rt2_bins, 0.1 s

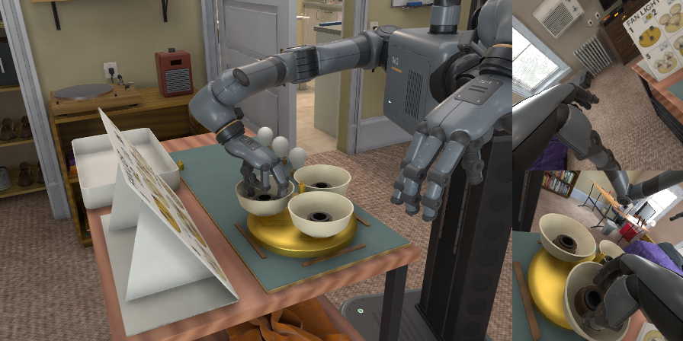R 514 181 85, -5 5 -100, -77 64 7, 52, tips 16 12 124, 27 81 125, 6 81 124, -13 40 66. L 352 572 276, 0 0 -100, -94 -35 1, 96, tips 17 13 122, 29 -106 123, 6 -107 125, -18 -107 121. Camera 630 1012 518, -11 -90 -41, -99 13 -3

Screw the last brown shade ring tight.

0 128 128 127 128 128 128 118 128 128 128 128 128 128 128 128 128 128 128 128 128 128 128 128 128 128 0 128 128 128 128 128 128 128 128 128 128 128 128
